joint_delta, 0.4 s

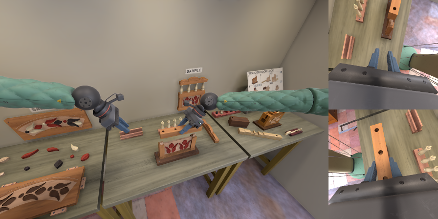R joints 99 63 -110 126 -64 46 -50, 596 -159 214, -8 65 -76, 99 12 0, 34. L joints 122 54 -125 134 -77 41 -10, 569 114 285, 8 -49 -87, -99 -17 0, 23. Torso joints 708. Camera 149 -12 683, 80 -10 -59, -13 -99 0

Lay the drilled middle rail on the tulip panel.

R479483499502491493485490 L500500500501500500500500
